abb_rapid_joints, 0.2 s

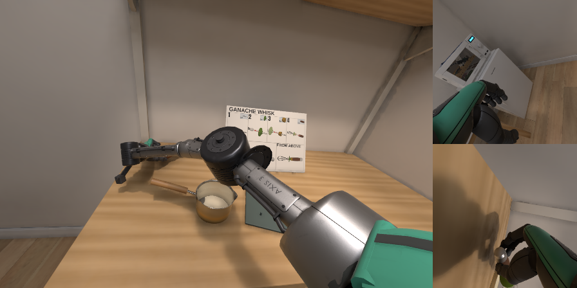R joints 104 13 -123 49 44 -65 37, 759 -274 37, 9 -82 -56, 100 10 1, 18, tips 15 29 124, 24 61 125, 6 61 124, -10 43 56, -22 42 50. L joints -7 43 66 130 59 -99 1, 347 521 163, 12 11 -99, -96 -22 -14, 60, tips 15 -9 125, 21 -84 125, 4 -85 125, -12 -85 122, -27 -87 109. Torso joints 181. Base. Head -38 18. Camera 167 -58 435, 67 -59 -45, -61 -78 13
T_ROB_R: MoveAbsJ [104.4,13.4,-123.0,49.4,43.9,-65.3,36.6], vmax, fine, tool0;
T_ROB_R: g_MoveTo 17.6;
T_ROB_R: Set_thumb [14.8,28.5,124.2];
T_ROB_R: Set_index [23.8,61.0,125.1];
T_ROB_R: Set_middle [5.7,61.2,123.7];
T_ROB_R: Set_ring [-10.0,42.8,55.6];
T_ROB_R: Set_little [-22.0,42.1,50.5];
T_ROB_L: MoveAbsJ [-6.7,43.4,66.3,130.1,59.4,-98.5,0.6], vmax, fine, tool0;
T_ROB_L: g_MoveTo 60.2;
T_ROB_L: Set_thumb [14.8,-9.0,124.5];
T_ROB_L: Set_index [21.3,-83.8,125.2];
T_ROB_L: Set_middle [3.9,-84.7,125.2];
T_ROB_L: Set_ring [-12.3,-85.1,122.0];
T_ROB_L: Set_little [-27.3,-86.7,109.1];
Set_torso [181.0];
Set_base [0.0,0.0,0.0];
Set_head [-38.3,17.7];

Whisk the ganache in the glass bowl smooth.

T_ROB_R: MoveAbsJ [103.1,13.0,-122.9,48.3,43.3,-64.6,37.3], vmax, fine, tool0;
T_ROB_R: g_MoveTo 2.5;
T_ROB_R: Set_thumb [17.2,50.4,117.1];
T_ROB_R: Set_index [21.3,49.0,120.8];
T_ROB_R: Set_middle [5.7,52.5,120.9];
T_ROB_R: Set_ring [-10.2,43.0,55.4];
T_ROB_R: Set_little [-21.5,41.7,50.8];
T_ROB_L: Set_thumb [14.8,-8.7,124.4];
T_ROB_L: Set_index [21.3,-83.6,125.6];
T_ROB_L: Set_middle [3.9,-84.4,125.1];
T_ROB_L: Set_ring [-12.2,-85.2,122.0];
T_ROB_L: Set_little [-27.2,-86.9,109.1];
Set_base [0.0,0.1,0.0];
